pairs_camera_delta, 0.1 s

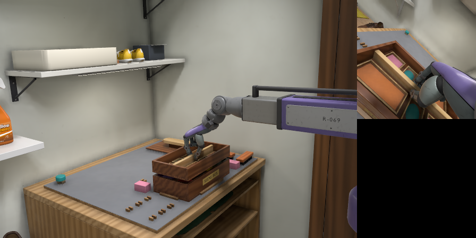R 56 140 1254, 1 98 22, -87 -10 48, 6, tips 15 38 121, 22 60 122, 5 58 123, -8 26 78, -16 30 59. Base. Camera 535, -3 -97 -22

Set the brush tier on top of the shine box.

position x=+1 y=+4 z=+1 rotation rx=+0.0 ry=-0.1 rz=+0.2 grip=-6 thumb thumb_x=+5 thumb_y=+33 thumb_z=-20 index index_x=-2 index_y=-17 index_z=-6 middle middle_x=+0 middle_y=-18 middle_z=-11 ring ring_x=+0 ring_y=+0 ring_z=+0 little little_x=+0 little_y=+0 little_z=+1 | base forward=+0 left=+0 turn_left=+0.0
